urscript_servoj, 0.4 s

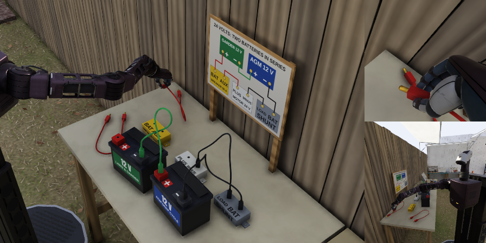R joints 66 49 -77 60 46 -48 60, 637 -405 900, 10 1 -100, 84 -54 8, 12, tips 13 26 104, 19 51 105, 5 50 105, -9 36 47, -18 35 43. Torso joints 702. Base. Camera -838 -1191 2115, 69 32 -65, 42 -91 0
servoj([1.1540, 0.8614, -1.3363, 1.0419, 0.7962, -0.8423, 1.0397])
rq_move(218)
set_thumb([0.013, 0.026, 0.104])
set_index([0.019, 0.051, 0.105])
set_middle([0.005, 0.050, 0.105])
set_ring([-0.009, 0.036, 0.047])
set_little([-0.018, 0.035, 0.043])
set_torso([0.702])
set_base([0.000, 0.000, 0.0000])

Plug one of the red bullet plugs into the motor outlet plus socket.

servoj([1.2431, 0.8513, -1.3959, 1.0694, 0.6491, -1.1890, 1.1236])
rq_move(255)
set_thumb([0.015, 0.047, 0.096])
set_index([0.018, 0.039, 0.101])
set_middle([0.005, 0.039, 0.100])
